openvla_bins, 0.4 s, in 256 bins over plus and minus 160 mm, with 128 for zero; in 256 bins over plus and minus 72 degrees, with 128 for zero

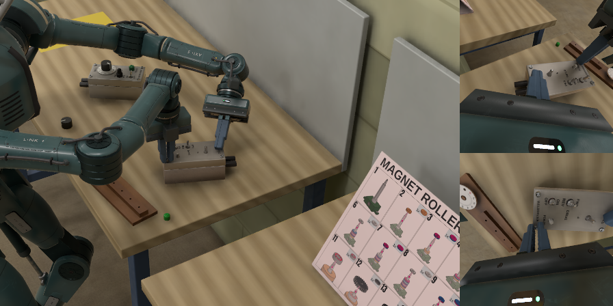R -152 7 1841, -3 78 62, 91 -24 33, 7. L -26 -21 1882, -19 93 -30, -98 -15 16, 0. Base. Camera 1247, 2 -78 -63

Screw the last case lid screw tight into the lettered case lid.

128 128 128 126 194 181 13 128 128 128 128 128 128 0 128 128 128
